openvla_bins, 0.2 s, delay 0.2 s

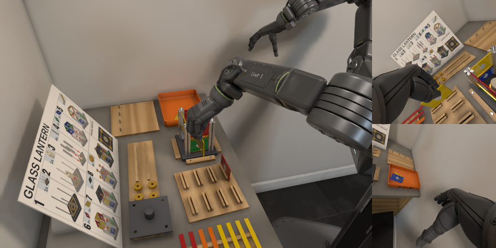R 286 -271 1021, 1 77 63, -85 -33 42, 81, tips 13 -10 103, 18 89 104, 3 90 105, -11 90 102, -24 88 86. L 35 21 768, 0 77 64, 98 -14 17, 0, tips 13 -34 104, 18 -45 105, 3 -45 105, -10 -45 102, -24 -42 92. Base. Camera 695, -1 -77 -64

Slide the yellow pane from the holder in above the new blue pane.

128 128 128 128 128 128 255 128 128 128 128 128 128 128 128 128 128 128 128 128 128 128 135 103 153 127 128 129 0 128 128 128 128 128 128 128 128 128 128 128 128 128 128 128 128 128 128
